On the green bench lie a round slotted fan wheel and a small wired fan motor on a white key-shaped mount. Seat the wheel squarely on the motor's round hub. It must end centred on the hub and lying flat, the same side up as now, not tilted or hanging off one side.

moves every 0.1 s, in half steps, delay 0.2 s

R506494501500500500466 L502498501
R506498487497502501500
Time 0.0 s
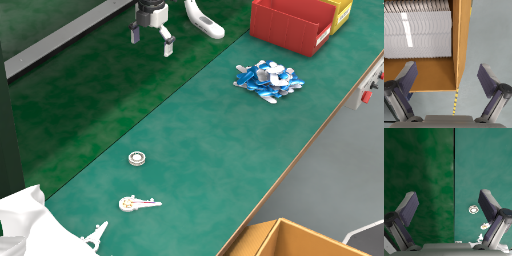C540 R482728614500600500584500446096e545627607 L671718404500600500584500446096e691592433

R504502469496502505500
R501508441490504507500 L504500500
R498512415486506511500 L504500500
R496516395483508512500
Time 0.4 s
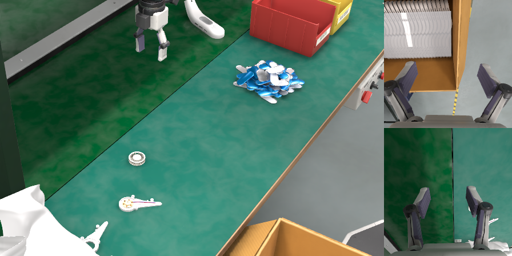C540 R482729611499600498583500445062e545626606 L671717404500600500584500446096e690592433

R495520383481510513500
R496524381480510515500
R494526380479510517500
R495528383479510517500
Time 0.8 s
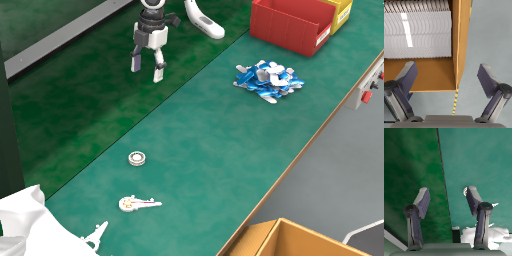C540 R480733590491599488580500440062e543625599 L671718404500600500584500446096e691592433

R494532385479508517500
R496536395482508516500
R495538407484508515500
R496536428488508512500
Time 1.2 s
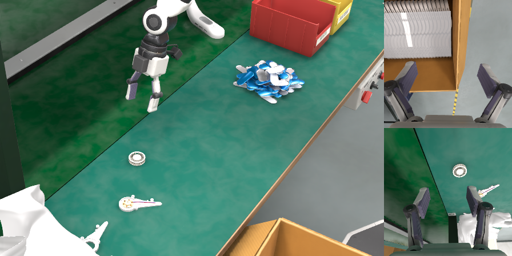C540 R478740568480595476576500435062e541627585 L671718404500600500584500446096e690592433

R498530448489504510500
R502520468492502507500
R502508486
hold
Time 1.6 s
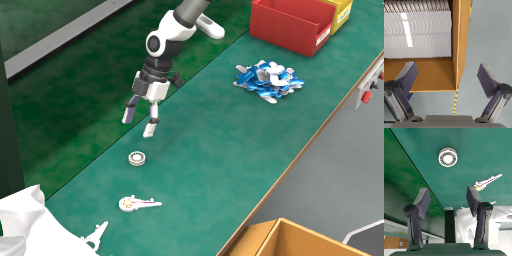C540 R477748554472591470573500432062e540634572 L671718404500600500584500446096e690592433

hold
hold
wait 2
R504494500
R506492501
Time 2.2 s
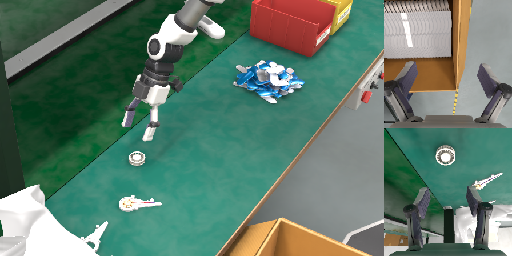C540 R477748553471591469573500432062e541636570 L671718404500600500584500446096e691592433

hold
hold
R504498502
hold
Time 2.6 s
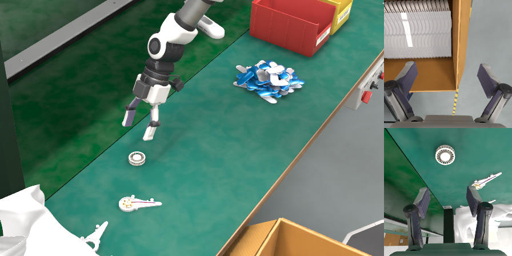C540 R477748553471591469573500432062e541635571 L671718404500600500584500446096e691592433

hold
R504500500 L502498501
R504508500e500518496 Le500506504
R504518502e500528496 L502496501e501506507
R504528502e502538496 L504498502e505510509
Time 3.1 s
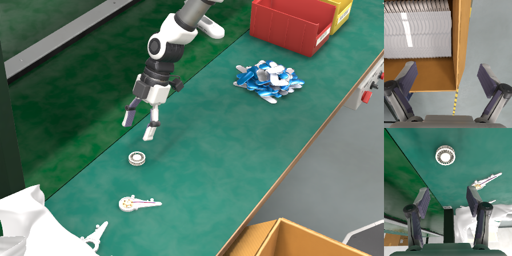C540 R477748553471591469573500432062e541635571 L671718404500600500584500446096e690592433

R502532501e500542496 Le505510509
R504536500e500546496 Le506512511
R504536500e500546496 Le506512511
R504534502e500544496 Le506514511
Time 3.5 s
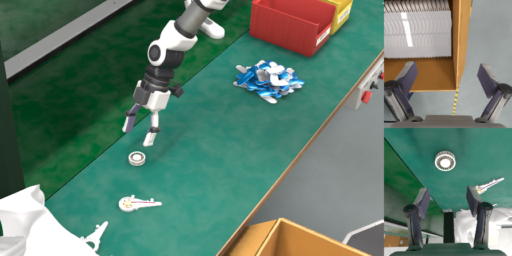C540 R477754553471591469573500432062e541641571 L671718404500600500584500446096e691593435

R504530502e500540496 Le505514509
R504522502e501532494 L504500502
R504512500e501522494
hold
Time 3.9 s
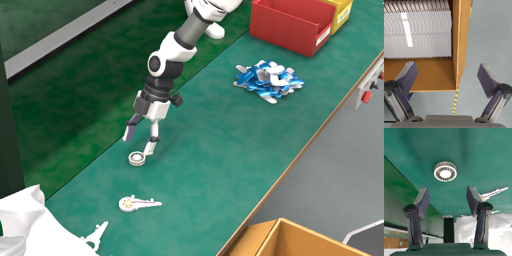C540 R477761553471591469573500432062e541648571 L671717404500600500584500446096e693595437

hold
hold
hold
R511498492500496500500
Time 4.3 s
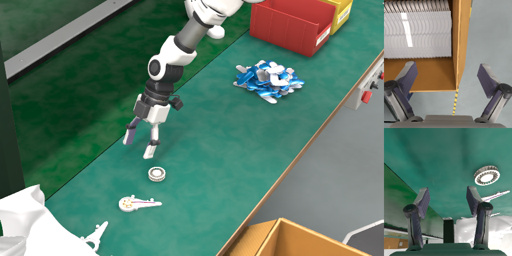C540 R477763553471591469573500432062e541650571 L671717404500600500584500446096e694595438

R522498482500490500500
R535500468500484500500
R544502459500478500500
R549504452498476499500
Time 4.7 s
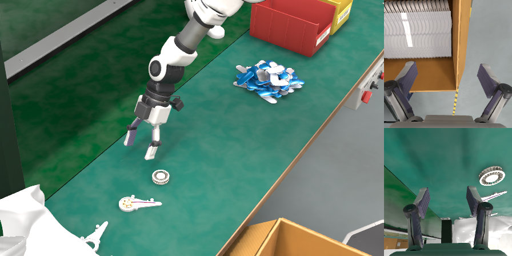C540 R479763552472591468575500434062e541649570 L671717404500600500584500446096e694595438

R549506452498474499500
R538516465500478500500
R526524477500482500500 L502500501
R515528492
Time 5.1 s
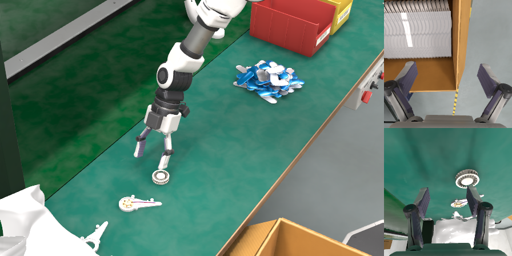C540 R487764543477591464584500446062e541647567 L671718404500600500584500446096e693595438

R508522497
R504512502
R502504501499500502473
hold
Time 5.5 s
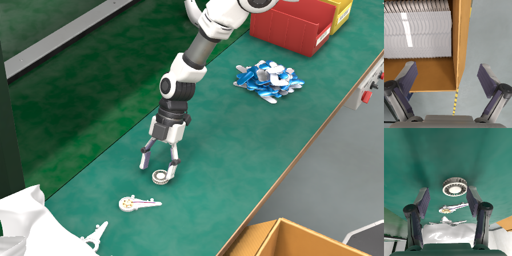C540 R490769540481591463588500453062e542652563 L671718404500600500584500446096e693595438

hold
hold
hold
hold
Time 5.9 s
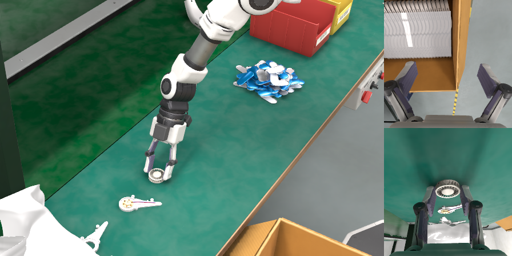C540 R490769540481590462588499453041e542653563 L671718404500600500584500446096e693595438

hold
R499502502502500501490
hold
hold
hold
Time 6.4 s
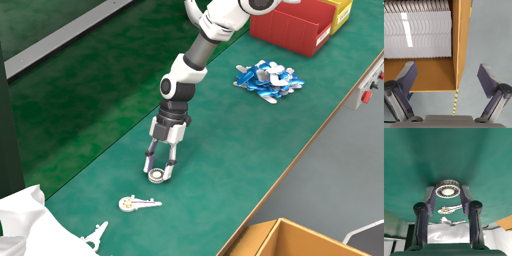C540 R490769540481590462589499454040e542653563 L671718404500600500584500446096e693595438

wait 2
R500486500501504503500
R496468494501506503500
R483450474502512501500
R472446452500516500500
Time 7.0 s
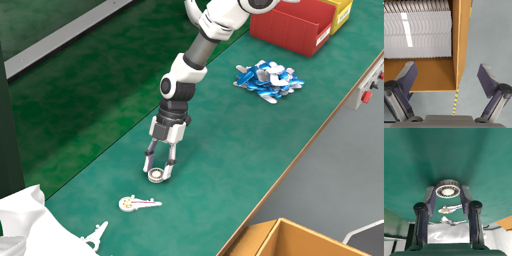C540 R490768540480590462588500453040e542652563 L671718404500600500584500446096e693595438

R458460429500522500500
R450478417502524501500
R450494419502522501500
R456500429501520503500
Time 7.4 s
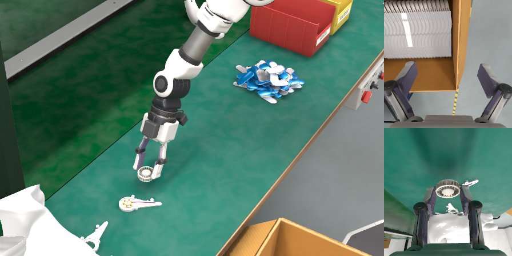C540 R483760530476591465582500443040e541646560 L671718404500600500584500446096e693595438

R467502447498516504500
R477500460498512504500
R490498480499506502500
hold
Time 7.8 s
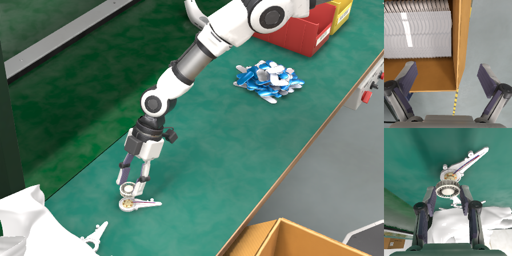C540 R474761517471591469574501433040e545655548 L671718404500600500584500446096e693595438

hold
hold
R508506502
R512516503
R512522503
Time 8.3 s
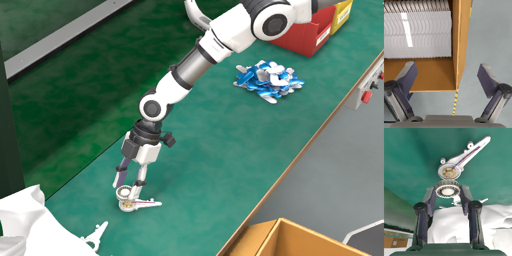C540 R473761515471591470573501432040e546658546 L671718404500600500584500446096e693595438

R511522505498500499500
R508516502
R506512501
hold
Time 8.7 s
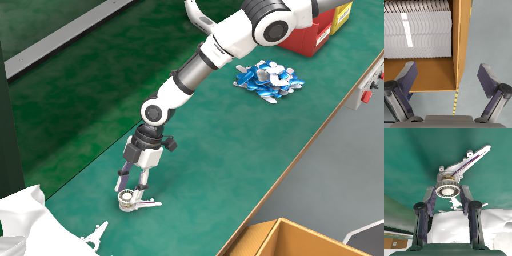C540 R474765515471591469573501432040e547662546 L671718404500600500584500446096e693595438

hold
R505498503
hold
hold
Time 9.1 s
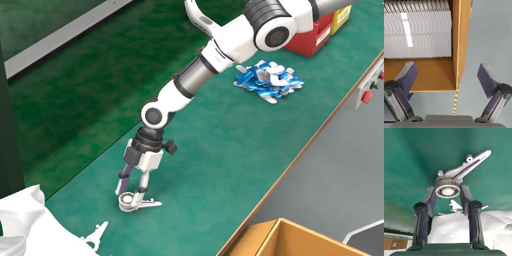C540 R474767515471591469573500432040e548665546 L671718404500600500584500446096e693595438

R505498503500500500522
hold
hold
R504496502
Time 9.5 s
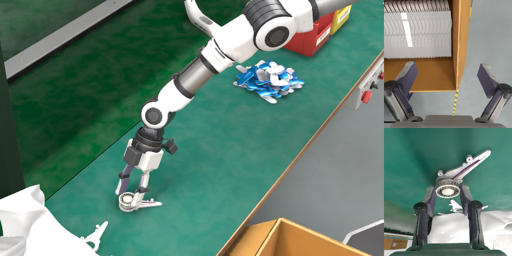C540 R475767515471591469573500432044e548665546 L671718404500600500584500446096e693595438

hold
hold
R505488503
R506474505
R508454506
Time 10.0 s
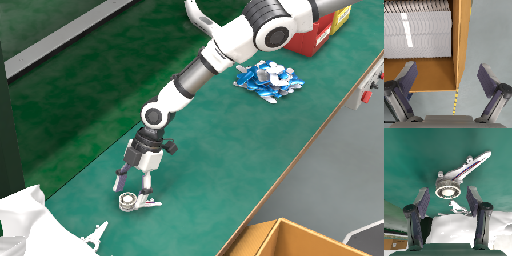C540 R475767515471591469573500432062e548665546 L671718404500600500584500446096e693595438

R510434507
R511422510502500501534
R513420510
R512430508
